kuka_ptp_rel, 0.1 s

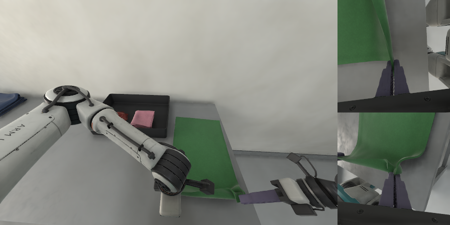R joints 63 95 -96 128 111 -48 11, 260 -250 74, -1 60 -80, 4 -80 -60, 3. L joints 84 12 -103 127 74 -83 29, 249 10 78, 4 0 -100, -100 -4 -4, 4. Torso joints 395. Base. Head 6 43. Camera 153 8 569, 73 7 -68, 10 -100 0

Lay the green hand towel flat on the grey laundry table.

R: PTP_REL {A1 -0.84, A2 -0.42, A3 -1.00, A4 -0.44, A5 -0.37, A6 0.59, A7 -0.87}
R: GRIP(0.0)
L: PTP_REL {A1 -1.22, A2 -0.53, A3 -1.02, A4 0.10, A5 -1.37, A6 0.29, A7 0.96}
L: GRIP(5.1)
SET_torso({t1 1.0})
